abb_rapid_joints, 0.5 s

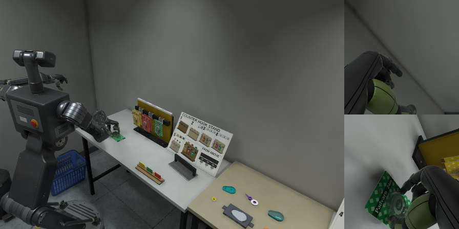R joints 37 -2 -52 65 -16 -94 56, 526 -83 786, -14 -39 -91, 94 -33 0, 28, tips 15 17 124, 15 75 125, 6 44 63, -10 43 56, -22 42 50. L joints 38 81 -32 137 29 -67 68, 474 328 1123, 50 7 -86, -86 -12 -50, 38, tips 15 -10 124, 15 -83 126, 6 -44 74, -10 -41 66, -21 -39 59. Torso joints 471. Base. Camera -744 -1088 1829, 81 34 -47, 41 -91 5
T_ROB_R: MoveAbsJ [36.9,-1.7,-51.8,65.3,-16.0,-94.1,55.7], vmax, fine, tool0;
T_ROB_R: g_MoveTo 27.5;
T_ROB_R: Set_thumb [14.9,17.1,124.4];
T_ROB_R: Set_index [15.2,74.8,125.4];
T_ROB_R: Set_middle [6.2,44.5,63.0];
T_ROB_R: Set_ring [-10.4,42.9,55.6];
T_ROB_R: Set_little [-22.0,41.9,50.5];
T_ROB_L: MoveAbsJ [38.0,80.9,-31.9,137.1,29.4,-67.3,68.3], vmax, fine, tool0;
T_ROB_L: g_MoveTo 38.1;
T_ROB_L: Set_thumb [14.6,-10.4,124.3];
T_ROB_L: Set_index [14.8,-83.3,125.6];
T_ROB_L: Set_middle [6.3,-43.7,74.3];
T_ROB_L: Set_ring [-10.1,-40.5,66.4];
T_ROB_L: Set_little [-21.1,-38.9,59.3];
Set_torso [470.5];
Set_base [0.0,0.0,0.0];

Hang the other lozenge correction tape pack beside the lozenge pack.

T_ROB_R: MoveAbsJ [32.2,6.1,-46.3,83.8,-22.8,-101.4,68.6], vmax, fine, tool0;
T_ROB_R: g_MoveTo 12.2;
T_ROB_R: Set_thumb [15.4,30.2,122.4];
T_ROB_R: Set_index [16.4,61.7,123.3];
T_ROB_R: Set_ring [-10.2,42.4,55.9];
T_ROB_R: Set_little [-21.3,41.1,51.0];
T_ROB_L: MoveAbsJ [38.1,80.8,-31.9,137.1,29.5,-67.4,68.2], vmax, fine, tool0;
T_ROB_L: g_MoveTo 37.9;
T_ROB_L: Set_thumb [14.5,-10.5,124.3];
T_ROB_L: Set_index [14.8,-83.2,125.6];
T_ROB_L: Set_middle [6.3,-43.8,74.1];
T_ROB_L: Set_ring [-10.1,-40.6,66.1];
T_ROB_L: Set_little [-20.5,-38.9,58.5];
Set_base [0.0,-0.1,0.0];
